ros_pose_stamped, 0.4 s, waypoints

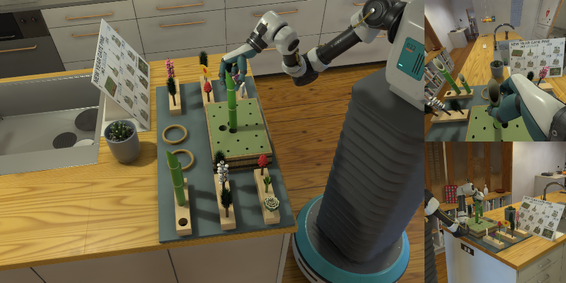R 511 -299 283, 45 46 -77, 71 -70 0, 11, tips 16 29 124, 15 64 125, 6 45 63, -10 43 56, -22 42 50. Base. Camera 1011 492 1054, -32 -60 -74, -85 52 -6
pose: {position: {x: 0.5106, y: -0.2995, z: 0.2825}, orientation: {x: -0.867, y: -0.362, z: -0.316, w: 0.132}}
gripper: {position: 0.0109}
thumb: {thumb_x: 0.0158, thumb_y: 0.0287, thumb_z: 0.1243}
index: {index_x: 0.0151, index_y: 0.0640, index_z: 0.1249}
middle: {middle_x: 0.0063, middle_y: 0.0453, middle_z: 0.0628}
ring: {ring_x: -0.0105, ring_y: 0.0428, ring_z: 0.0557}
little: {little_x: -0.0221, little_y: 0.0418, little_z: 0.0504}
base: {forward: 0.0000, left: 0.0000, turn_left: 0.000}

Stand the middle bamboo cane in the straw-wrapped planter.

pose: {position: {x: 0.5110, y: -0.2927, z: 0.2743}, orientation: {x: -0.864, y: -0.365, z: -0.319, w: 0.138}}
gripper: {position: 0.0000}
thumb: {thumb_x: 0.0171, thumb_y: 0.0390, thumb_z: 0.1219}
index: {index_x: 0.0165, index_y: 0.0538, index_z: 0.1221}
middle: {middle_x: 0.0062, middle_y: 0.0449, middle_z: 0.0632}
ring: {ring_x: -0.0107, ring_y: 0.0430, ring_z: 0.0556}
little: {little_x: -0.0215, little_y: 0.0413, little_z: 0.0506}
base: {forward: -0.0001, left: -0.0001, turn_left: 0.000}
